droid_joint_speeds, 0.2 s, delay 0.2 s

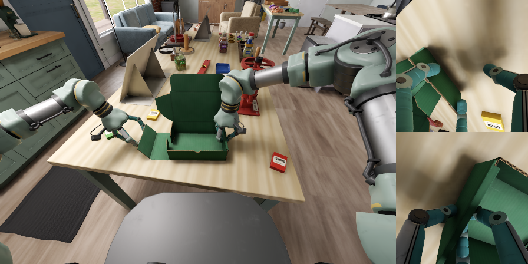R joints 109 20 -127 92 -83 73 132, 504 -105 824, -10 4 -99, 8 100 3, 6, tips 0 -17 145, 6 4 142, -6 5 143. L joints 76 56 -76 93 -106 93 96, 508 264 829, -1 -42 -91, 2 91 -42, 78, tips 0 46 147, 41 -23 147, -41 -24 147. Torso joints 262. Base. Head 0 47. Camera 105 1 1297, 68 0 -73, 0 -100 0

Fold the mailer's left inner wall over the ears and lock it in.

[0.00, 0.00, 0.00, 0.00, 0.00, 0.00, 0.00, 1.00, 0.000, 0.000, 0.000, 0.000, 0.000, 0.000, 0.000, 0.000, 0.000, -0.61, -0.04, 0.46, -0.21, 0.86, -0.49, -0.38, 0.59, 0.000, -0.032, -0.005, -0.046, 0.038, -0.011, 0.041, 0.034, -0.011, 0.000, 0.000, 0.000, 0.00, 0.00, 0.00]
